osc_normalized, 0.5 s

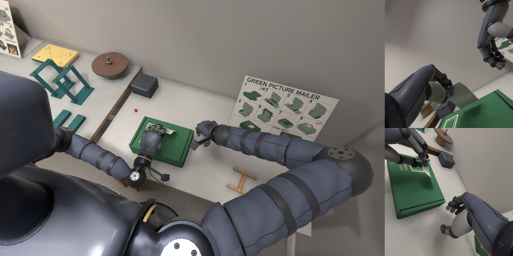R 476 -170 156, 1 0 -100, 75 66 0, 41, tips 15 19 125, 21 75 125, 4 75 125, -13 76 121, -28 78 109. L 442 -1 179, 85 2 -53, -53 -1 -85, 0, tips 15 -41 123, 20 -52 125, 4 -53 125, -12 -49 121, -28 -50 109. Base. Camera 81 -221 885, 51 13 -85, 32 -95 4

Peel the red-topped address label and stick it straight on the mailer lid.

[0.003, 0.032, -0.001, -0.012, 0.026, 0.021, 0.13, 0.000, 0.000, 0.000, 0.000, 0.000, 0.000, 0.000, 0.000, 0.000, 0.000, 0.000, 0.000, 0.000, 0.000, 0.000, 0.002, 0.000, -0.029, 0.007, 0.002, 0.014, 1.00, 0.000, 0.000, 0.000, 0.000, 0.000, 0.000, 0.000, 0.000, 0.000, 0.000, 0.000, 0.000, 0.000, 0.000, 0.000, 0.000, 0.000, 0.000]
